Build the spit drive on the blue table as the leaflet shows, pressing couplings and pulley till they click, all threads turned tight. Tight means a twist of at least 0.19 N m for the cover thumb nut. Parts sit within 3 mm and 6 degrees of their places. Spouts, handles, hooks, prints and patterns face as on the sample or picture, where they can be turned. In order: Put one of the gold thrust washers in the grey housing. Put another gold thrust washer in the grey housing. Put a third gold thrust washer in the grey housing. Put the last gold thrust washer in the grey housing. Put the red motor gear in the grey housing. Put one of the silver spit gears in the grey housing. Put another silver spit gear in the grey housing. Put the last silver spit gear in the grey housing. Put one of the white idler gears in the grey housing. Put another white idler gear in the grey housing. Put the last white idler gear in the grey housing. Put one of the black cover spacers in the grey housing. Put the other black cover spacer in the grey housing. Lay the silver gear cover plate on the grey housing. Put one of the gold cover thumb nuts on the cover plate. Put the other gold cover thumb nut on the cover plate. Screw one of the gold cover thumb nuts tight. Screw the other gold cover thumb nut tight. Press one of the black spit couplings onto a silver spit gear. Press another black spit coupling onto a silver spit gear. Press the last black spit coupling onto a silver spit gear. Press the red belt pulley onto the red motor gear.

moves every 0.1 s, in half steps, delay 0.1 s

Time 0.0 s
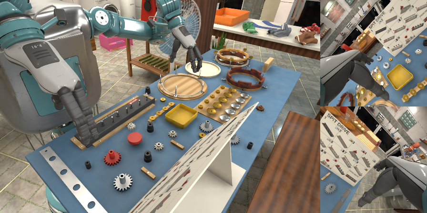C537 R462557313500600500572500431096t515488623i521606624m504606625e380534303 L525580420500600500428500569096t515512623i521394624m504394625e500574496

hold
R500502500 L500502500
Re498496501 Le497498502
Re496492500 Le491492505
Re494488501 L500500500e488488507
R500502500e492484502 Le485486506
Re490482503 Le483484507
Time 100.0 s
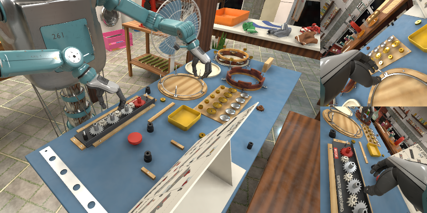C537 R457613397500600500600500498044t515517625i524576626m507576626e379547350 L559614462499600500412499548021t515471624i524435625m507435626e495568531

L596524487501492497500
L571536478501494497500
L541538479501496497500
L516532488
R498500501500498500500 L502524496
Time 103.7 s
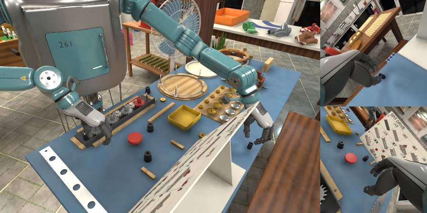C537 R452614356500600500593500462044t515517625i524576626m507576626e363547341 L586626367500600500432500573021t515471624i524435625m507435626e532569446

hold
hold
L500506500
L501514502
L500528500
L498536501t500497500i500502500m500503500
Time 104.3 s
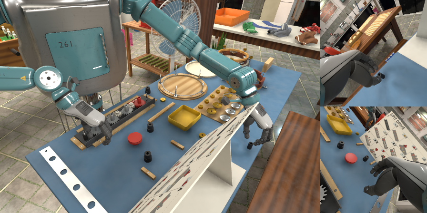C537 R452614356500600500593500462044t515517625i524576626m507576626e363547341 L586628367500600500432500573021t515471624i524435625m507435626e531569445

L498530501t500495500i500505500m500506500
L501516502
Lt500496500i500505500m500506500
Lt500496500i500505500m500506500
Lt500501500i500505500m500506500
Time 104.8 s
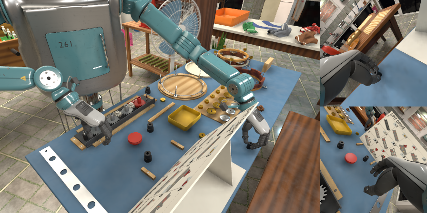C537 R452614356500600500593500462044t515517625i524576626m507576626e363547341 L586633367500600500432500573011t515467624i524441626m507442626e530570443

Lt500497499i500501499m500502499
L500502500t501490497i499503498m499503497
Lt502483495i499504498m499504497
Lt502484495i498506498m499506497
Li498508497
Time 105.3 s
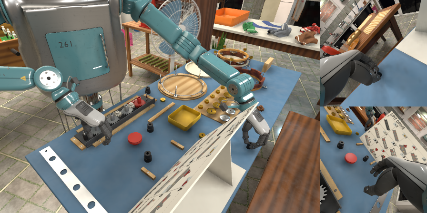C537 R452614356500600500593500462044t515517625i524576626m507576626e363547341 L586634367500600500432500573006t515464624i524442625m506444625e530570443

Li498509497m500507497
hold
hold
L498484501500504500500
L494468506500508500500
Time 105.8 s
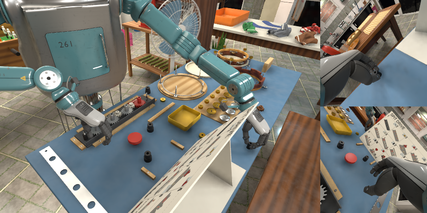C537 R452614356500600500593500462044t515517625i524576626m507576626e363547341 L586633367500600500432500574006t515464624i524442625m506445625e530570444

L479450519500516500500
L458444535500524500500
L437446547500530500500
L423456555500532500500
L414468556501532502500
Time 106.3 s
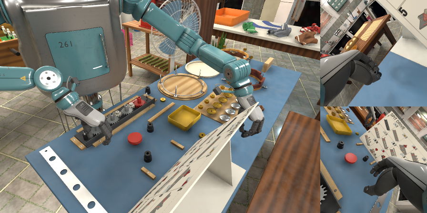C537 R452614356500600500593500462044t515517625i524576626m507576626e363547341 L576621375501600500448501585006t515464624i524442625m506445625e536570465

L410474556501532502500e515474591
L408480552501532502500
L407484551499532503500
L404488545499532503500
L402490542501532502500
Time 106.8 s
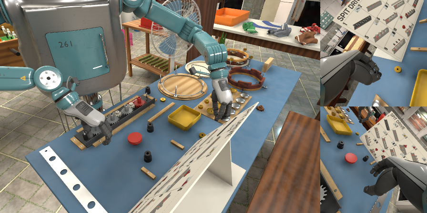C537 R452614356500600500593500462044t515517625i524576626m507576626e363547341 L552615389501600500474501596006t515464624i524442625m506445625e538563486

L400492538501534502500
L398494535501534502500
L397496529501532502500
L395498525501532502500
L396500523501532502500t500486495m500506497
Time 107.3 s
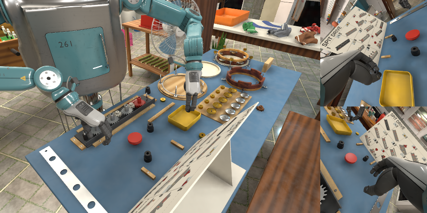C537 R452614356500600500593500462044t515517625i524576626m507576626e363547341 L525613398501600500503500600006t515464624i524442625m506445625e538558493

L399502521499530503500
L411504518499528503500
L428504515500522500500
L451504512500516500500
L470504508501510502500
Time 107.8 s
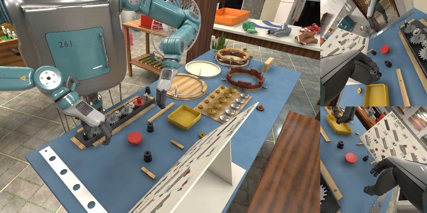C537 R452614356500600500593500462044t515517625i524576626m507576626e363547341 L502614402501600500527500596006t514464624i524442625m507444625e537562492

L487504505
L495504503
hold
hold
hold
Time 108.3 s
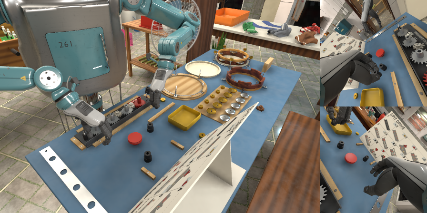C537 R452614356500600500593500462044t515517625i524576626m507576626e363547341 L500614403500600500530500595006t514464624i524442625m507444625e537562492

B499498504
B495494516
B491489532
B487483547
Lt502486495 B484478558
B483475565
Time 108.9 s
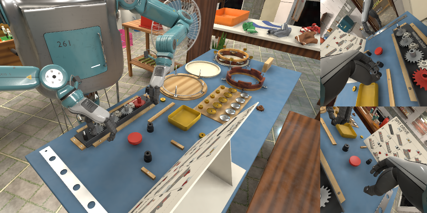C537 R456614362500600500596500473044t515517625i524576626m507576626e370547337 L498614415500600500519500598006t514464624i524442625m507444625e521562510

B483475567
B483476564
B485479556
B488484544
B492489530
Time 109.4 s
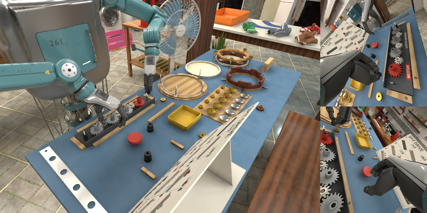C537 R460614375500600500600500495044t515517625i524576626m507576626e381547332 L490614436500600500497500600006t515464624i524442625m507444625e495562532

B497495514
hold
hold
hold
hold
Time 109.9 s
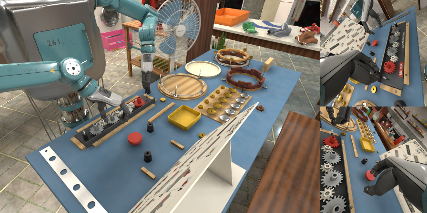C537 R462614379500600500600500500044t515517625i524576626m507576626e384547331 L487615440500600500491500600006t515464624i524442625m507444625e488562537

hold
hold
R493498488500494500500 L501510502
R482496473500486500500 L501520502500502500500
R466496453500476500500 L499524503
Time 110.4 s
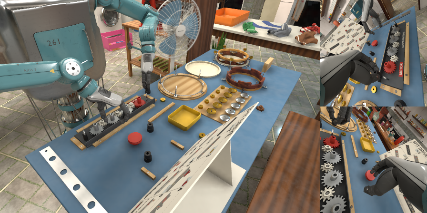C537 R461614377500600500600500503044t515517625i524576626m507576626e381545329 L487616441500600500491500600006t515464624i524442625m507444625e487563537

R455496438500470500500 L500520500
R450498427501464502500 L500512500
R447500422501462502500e441444485 L500506500
R449502423500464500500e448448490
R454504427500466500500e453474494 Lt503487496i498509497
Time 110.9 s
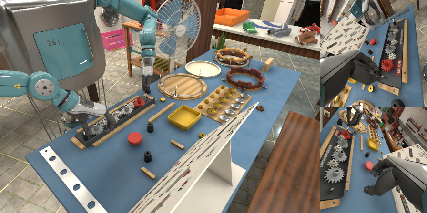C537 R448613360500600500595500532044t515517625i524576626m507576626e365533325 L487619441500600500492500600006t515464624i524442625m507444625e487564537

R452508428500464500500e446514498
R449512426500462500500
R447522427500460500500
R452534431500460500500
R464548449500464500500
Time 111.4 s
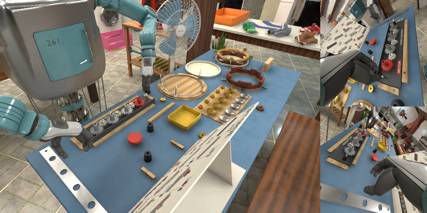C537 R435617340500600500580500561044t515517625i524576626m507576626e353540325 L487619441500600500492500600006t515464624i524442625m507444625e487564537

R479558471500470500500 Lt502486495m499505498
R490550487500480500500
R498536497
R500520500
R500510500 Lt502487496
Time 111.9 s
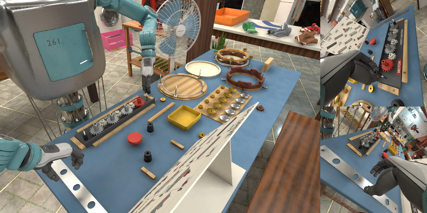C537 R431628334500600501567499574044t515517625i524576626m507576626e356547326 L487619441500600500492500600006t515464624i524442625m506444625e487564537

Lt501491497i498508497m500503498
Lm500503499
hold
Li499507497
hold
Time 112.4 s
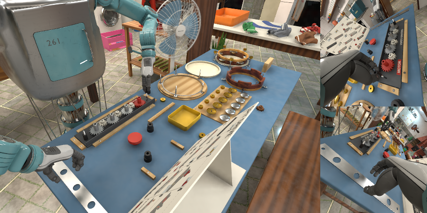C537 R431629334500600500567500574044t515517625i524576626m507576626e357547326 L487619441500600500492500600006t515465624i523442625m506444625e487564537

hold
hold
L502502499
L502504499
L502508499
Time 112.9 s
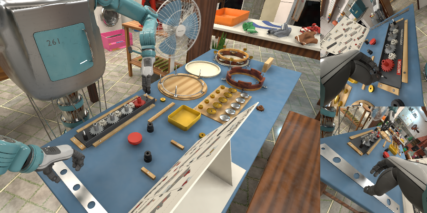C537 R431629334500600500567500574044t515517625i524576626m507576626e357547326 L488620441500600500492500600006t515465624i524442625m506444626e486564537

L500510500
L498510501
L500510500499500498500
L500512500497500499500
L500512500
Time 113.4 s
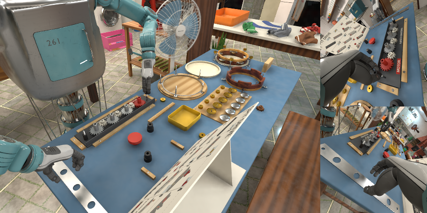C537 R431629334500600500567500574044t515517625i524576626m507576626e357547326 L488622441500600499492501600006t515465624i524442625m506444626e486565537

L501510502497500499500
L500510500
L500510500
L500510500
L500510500
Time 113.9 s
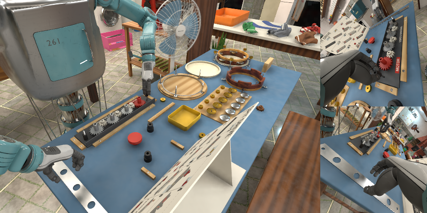C537 R431629334500600500567500574044t515517625i524576626m507576626e357547326 L488625441501600498492502600006t515465624i524442625m506444626e485566537

L500512500
L500512500
L500510500
L500510500
L500510500
